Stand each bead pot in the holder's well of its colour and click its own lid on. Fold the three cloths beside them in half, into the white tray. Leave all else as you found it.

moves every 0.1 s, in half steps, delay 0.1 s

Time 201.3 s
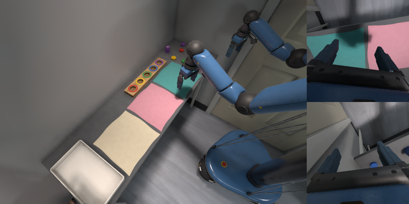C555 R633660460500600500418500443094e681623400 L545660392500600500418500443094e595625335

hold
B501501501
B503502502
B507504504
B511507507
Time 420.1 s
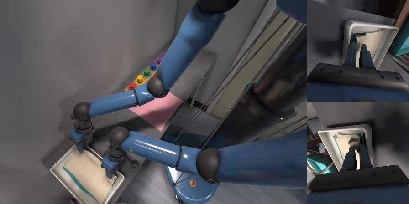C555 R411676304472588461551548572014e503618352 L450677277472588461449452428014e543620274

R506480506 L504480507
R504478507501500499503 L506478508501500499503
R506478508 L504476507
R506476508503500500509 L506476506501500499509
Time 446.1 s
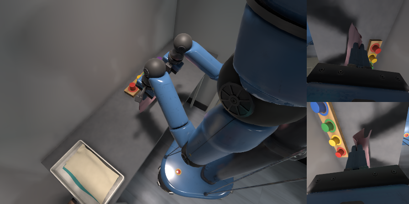C555 R514645394477596518575529441002e596628372 L486644358477596518424471559003e534628287

B501499520
B502499530
B502499539
R499500501 L499500499 B502499547
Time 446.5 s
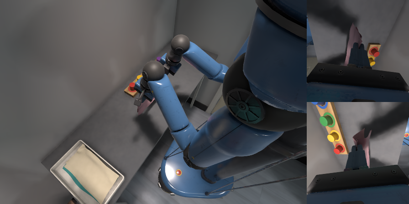C555 R510644391476596517579529446002e593628374 L483644353476596517421471554003e535628284

B502499555
B502499562
B502499568
B503498572
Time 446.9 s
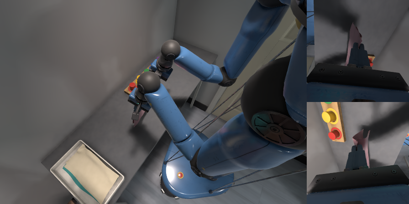C555 R498645379473596512587529459002e583628375 L478644336473596512413471540003e541628278

B503498575
B503498577
B503498579
B503498579
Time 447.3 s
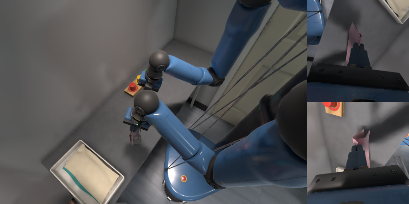C555 R485645359471596506594529480002e569628375 L476644313471596506406471519003e550628271

B503499577
B503499573
B503498569
B503498564
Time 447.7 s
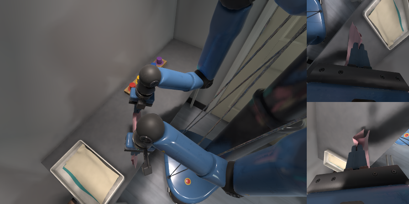C555 R477645336471596499596529503002e555628372 L479644289471596499404471497003e561628266

B502499558
B502499550
B502499541
B502499533
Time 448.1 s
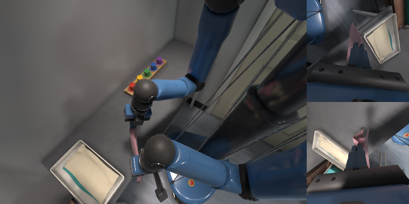C555 R475645318471596494593529520002e545628367 L485644272471596494407471480003e570628264

B501500524
B500500514
hold
hold
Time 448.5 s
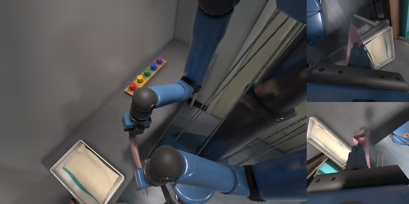C555 R475645310472596492592529528002e541628364 L488645265472596492408471472003e574628263

hold
hold
hold
hold
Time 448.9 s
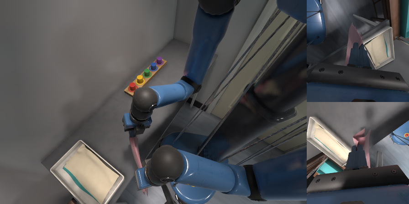C555 R475645310472596491592529528002e541628364 L488644265472596491409471472003e574628263

hold
hold
hold
hold
